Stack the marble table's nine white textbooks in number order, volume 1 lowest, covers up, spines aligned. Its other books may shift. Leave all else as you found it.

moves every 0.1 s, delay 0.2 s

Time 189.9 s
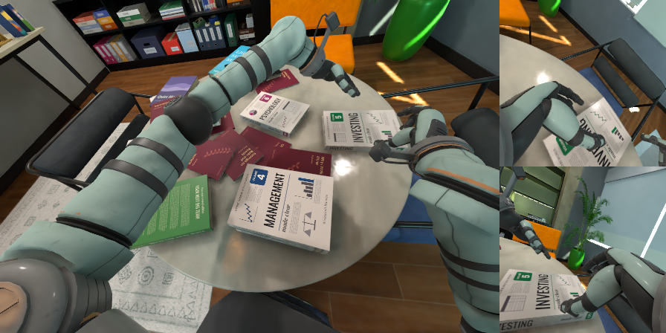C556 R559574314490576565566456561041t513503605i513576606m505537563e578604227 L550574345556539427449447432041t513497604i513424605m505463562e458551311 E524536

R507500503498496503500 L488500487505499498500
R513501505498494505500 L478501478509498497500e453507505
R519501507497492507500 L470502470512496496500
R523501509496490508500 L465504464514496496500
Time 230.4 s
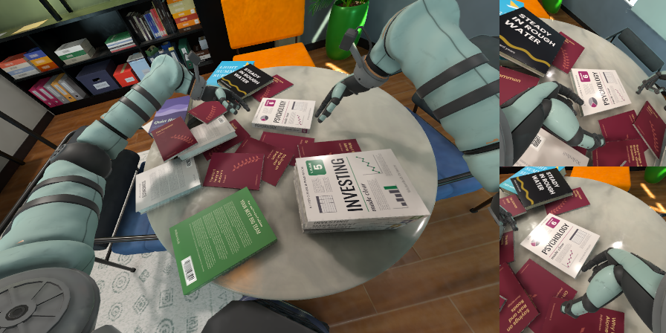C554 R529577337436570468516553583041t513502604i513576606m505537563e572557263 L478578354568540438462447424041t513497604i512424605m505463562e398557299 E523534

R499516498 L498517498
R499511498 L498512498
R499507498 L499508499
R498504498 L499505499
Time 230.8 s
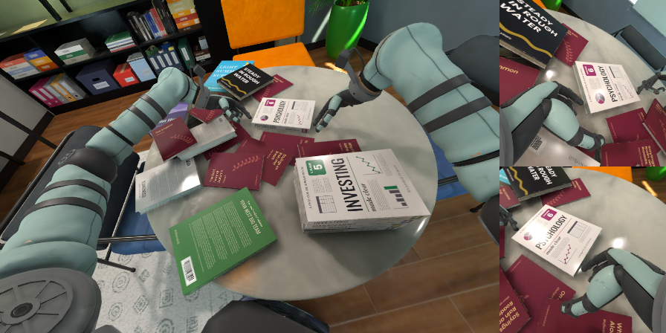C555 R529585337436570468516553583041t513502604i513576606m505537563e572562261 L478585354568540438462447424041t513497604i512424605m505463562e398561298 E523534

R496501499 L502502497
R493500500 L505500496
R491499501 L506499496
R491498501 L505499497
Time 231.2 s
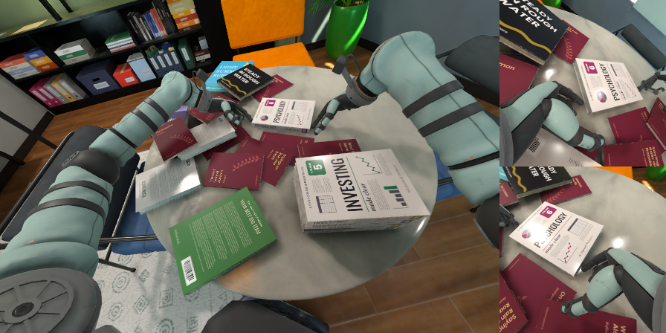C554 R528587337436570468516553583041t513502604i513576606m505537563e572563261 L479588354568540438462447424041t513497604i512424605m505463562e398563298 E523534

R492496499500500500500i502501500 L504497497
R493491498 L504493496i503500501
R494481498i504500500 L503483496i504501501
R494471497i505498500 L502472495
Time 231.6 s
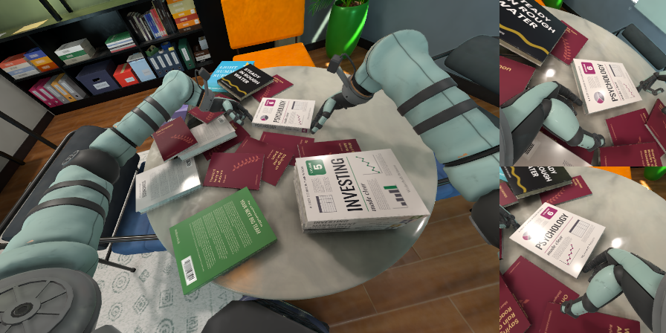C554 R527586338437571468518553583042t513503604i510577605m505537563e570562262 L480587354568541439463447424042t513497604i510423604m505463562e399562299 E523534

R493462495 L502463493i505504501
R493456494i506497501 L501457492499502498500i506504502
R492452494 L501453492i506505502
R492450494i507496501 L501451493i507505502
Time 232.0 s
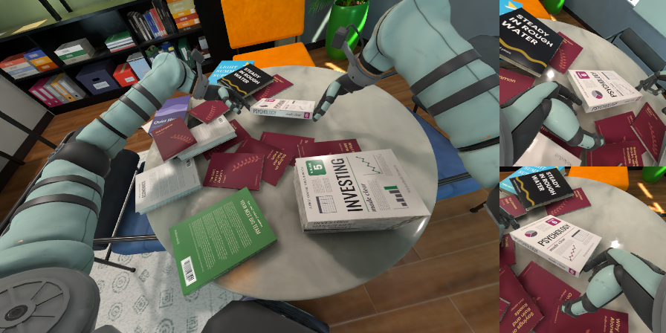C555 R526573337437571468518553583042t513503604i510577604m505537563e571556263 L480574353568541439464447423042t513497604i510422604m505463562e397557299 E523534

R493447494i507496502 L502448493i507506501
R493446495i508496502 L502447493i507507501
R493448495 L502448493
R492452495i509497501 L502453494i507505501
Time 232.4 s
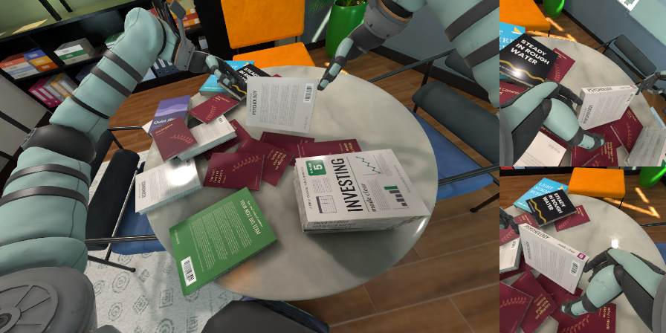C555 R526552336437571468519553583041t513503604i510576605m505537563e570543265 L479553351568541439464446424041t513497604i511423605m505463562e397547300 E523534

R492463495i509496501 L503464495
R492475495i510495501 L503476495i506502501
R492487496 L504488495
L504495495i505499501
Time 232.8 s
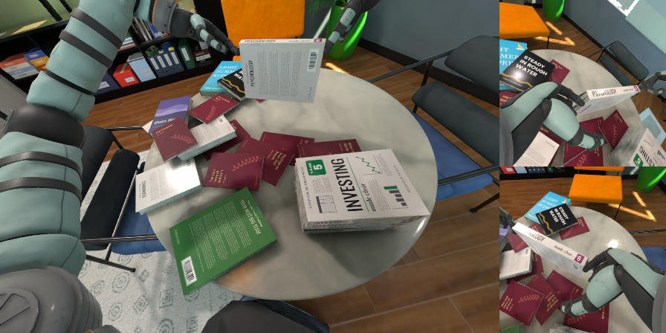C554 R526535335437571468519553583041t513503604i510576605m505537563e566528266 L479535351568541439464447424039t513497604i513428605m505463562e400537302 E523534

Ri510495501 Li505498501
Li505498501
hold
Ri510496502
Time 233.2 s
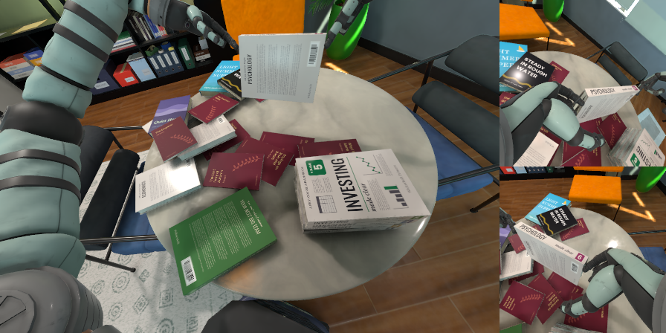C555 R526533335437571469519553582041t513503604i511575605m505537563e565526265 L479533351568541439464447424040t513497604i513426606m505463562e400536302 E523534

Ri510497502
Ri510498501
Ri510499501 Li506506501
Li506509501
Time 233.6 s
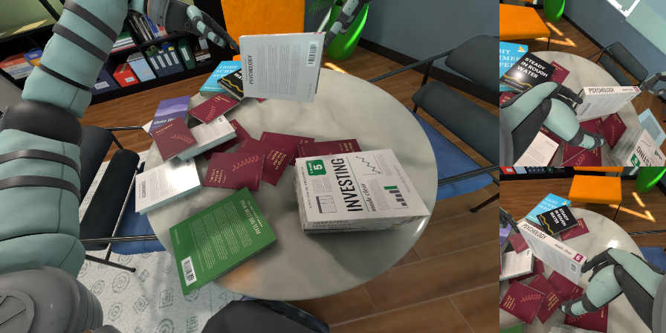C554 R526533335437571469519553582039t513503604i513573606m505537563e565526265 L479533351568541440464447423043t513497604i512419605m505463562e400536302 E523534

Ri509502500 Li507511501
Ri509503500 Li507512501
Ri509504500 Li507512501
Ri508505500 Li507511502
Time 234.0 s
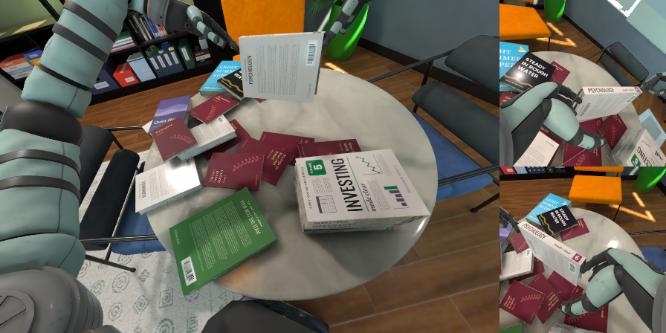C555 R526533335437571468519553583038t513503604i514571606m505537563e565526265 L479533351568541440465446423043t513497604i511420604m505463562e400536302 E523534

R492498497 Li507510502
Ri508502500
hold
Li505499501
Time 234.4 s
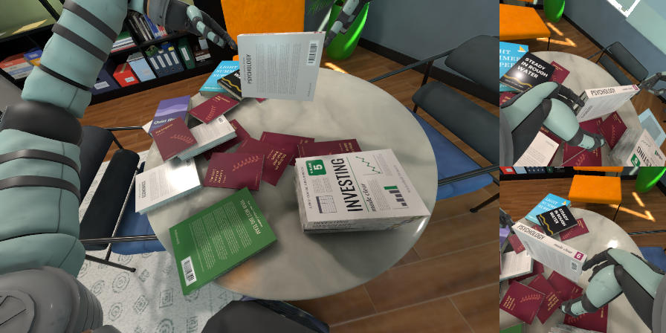C555 R526533335437571469519553582043t513503604i513579605m505537563e565526265 L479533351568541440464447423038t513497604i513431605m505463562e400536302 E523534

Ri509493502 Li504493501
Ri509490502 Li504488501
Ri509488502 Li504485501
Ri509487502 Li504482501
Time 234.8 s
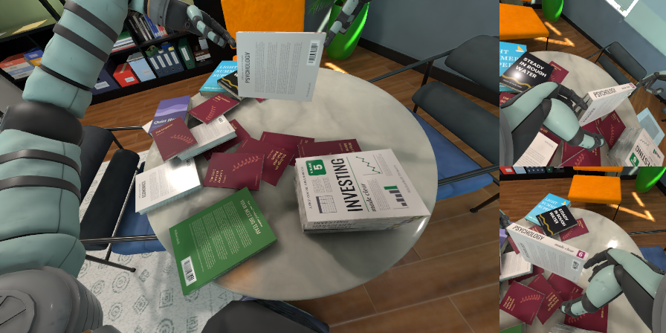C555 R526533335437571469520553582045t513503604i513584604m505537563e565526265 L479533351568540439463447424033t513497604i515439605m505463562e400536302 E523534

Ri509486502 Li504481500
Ri509486502 Li504483499
Ri509488502 Li504490499
Li505502501
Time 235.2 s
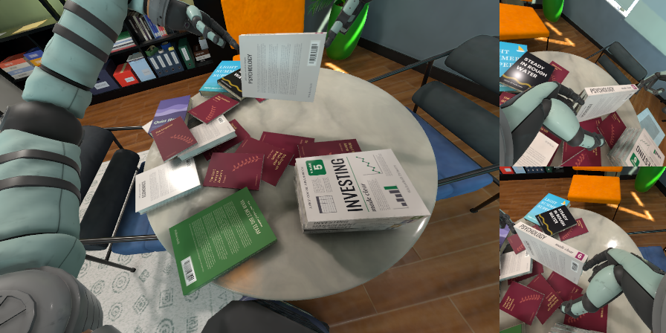C555 R526533335437571469520553582041t513503604i512576605m505537563e565526265 L479533351568541439464447424043t513497604i513419605m505463562e400536302 E523534

Ri506502501 L503499495500503498500i505512504
Ri504508501 Li505518505
Ri503512501 Li505522505
Ri503515500 Li506525505
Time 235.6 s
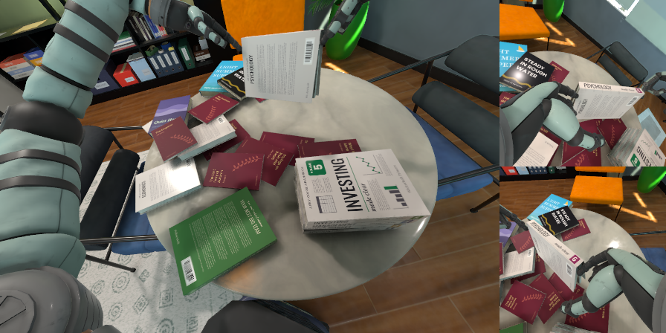C555 R525533335437571468518553583034t513503604i517561606m505537563e565526266 L479533351568541439464447423050t513497604i511405601m505463562e400536302 E523534

Ri503517499 Li507526504
Ri503517499 Li507525503
Ri504514499 Li507522502
hold
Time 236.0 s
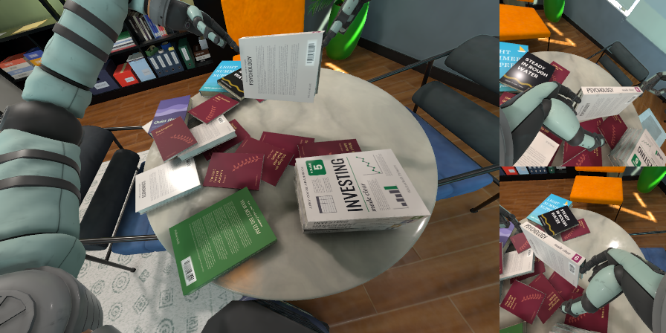C555 R526533335437571468518553583039t513503604i513572606m505537563e565526265 L479533351568542440465447423042t513497604i511421604m505463562e400536302 E523534

hold
Ri508493502 Li503494501
Ri508490503 Li503488502
Ri508487503 Li502483502
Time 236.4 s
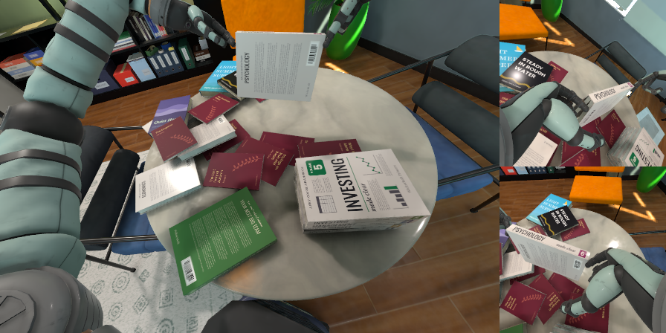C555 R525533335437571468519553583047t513503604i511588603m505537563e565526266 L479533350568540438463447424030t513497604i516445604m505463562e400536302 E523534

Ri508486503 Li501479502
Ri508484503 Li501477501
Ri508484502 L503500496i501478500
Ri509484502 Li502482498
